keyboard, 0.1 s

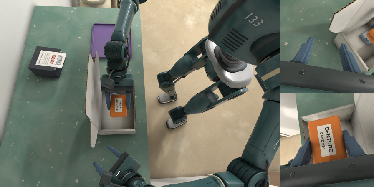R -33 615 188, 4 77 -64, -100 2 -4, 61. L -70 585 4, -59 65 48, 63 -1 78, 54. Base. Camera 744, 8 93 36, 100 -8 0

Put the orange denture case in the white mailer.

R> s2 x12
